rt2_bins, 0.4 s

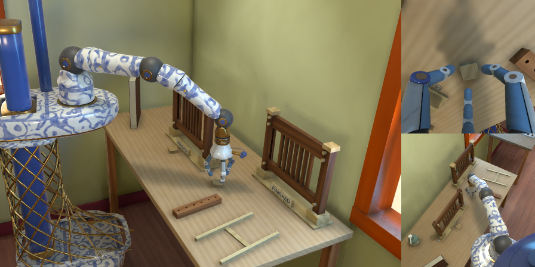R 573 -345 743, 0 0 -100, -94 -35 0, 57, tips 0 -36 146, 32 18 147, -32 18 146. Base. Camera 6 -1686 1635, 30 85 -44, 95 -32 4

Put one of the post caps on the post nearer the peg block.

0 128 128 127 128 128 124 152 128 128 128 128 128 128 128 128 128 128 128 128
